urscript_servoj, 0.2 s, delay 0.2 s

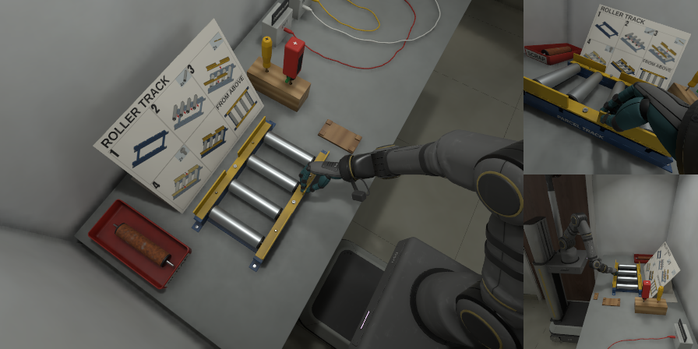R joints 28 33 -9 127 -80 -49 67, 436 -88 75, 11 48 -87, 99 -5 10, 0, tips 13 33 104, 21 44 106, 5 44 104. Torso joints 556. Base. Camera 404 176 813, 19 -30 -94, -84 -54 0
servoj([0.4842, 0.5771, -0.1573, 2.2099, -1.3943, -0.8523, 1.1626])
rq_move(255)
set_thumb([0.013, 0.033, 0.104])
set_index([0.021, 0.044, 0.106])
set_middle([0.005, 0.044, 0.104])
set_torso([0.556])
set_base([0.000, 0.000, 0.0000])

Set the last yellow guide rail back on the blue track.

servoj([0.4867, 0.5920, -0.1552, 2.2066, -1.3843, -0.8566, 1.1494])
rq_move(253)
set_thumb([0.018, 0.063, 0.087])
set_index([0.016, 0.027, 0.097])
set_middle([0.004, 0.031, 0.096])
